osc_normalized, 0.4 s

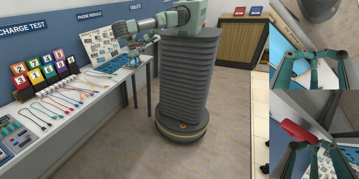R 552 -135 858, 72 18 -67, -28 96 -4, 0, tips 0 -10 145, 5 4 144, -6 3 144. L 343 273 813, -13 1 -99, -99 5 13, 7, tips 0 14 133, 8 -4 132, -10 -6 132. Base. Camera -300 1203 1310, 50 -68 -54, -83 -55 -8

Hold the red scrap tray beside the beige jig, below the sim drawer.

[-0.136, 0.084, 0.007, -0.020, -0.094, 0.198, 0.75, 0.000, 0.000, 0.000, 0.000, 0.000, 0.000, 0.000, 0.000, 0.000, 0.000, 0.000, 0.000, 0.000, 0.000, 0.000, 0.93, 0.000, 0.000, 0.000, 0.000, 0.000, 0.000, 0.000, 0.000, 0.000, 0.000, 0.000, 0.000]
